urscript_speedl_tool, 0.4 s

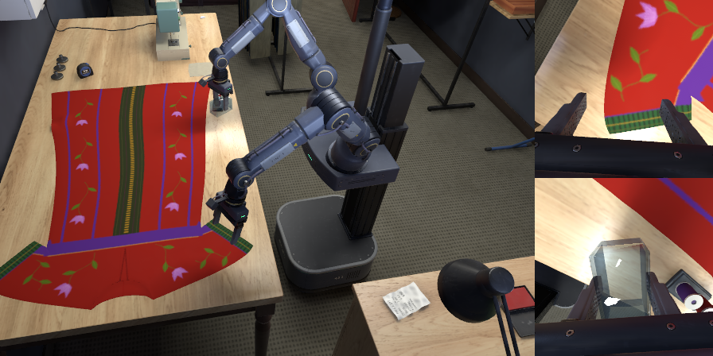R -162 1066 1505, 0 100 -1, -72 0 70, 51. L -93 1036 792, -21 96 -17, -63 0 78, 88. Base. Camera 1980, 3 71 70, 100 -4 0

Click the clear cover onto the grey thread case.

speedl(in_tool([-0.085, 0.116, 0.002, -0.01, -0.01, -0.72]), a=5) # right
rq_move(159) # right
speedl(in_tool([0.000, 0.000, 0.000, 0.00, 0.00, 0.00]), a=5) # left
rq_move(51) # left
set_base([0.000, 0.000, 0.000])
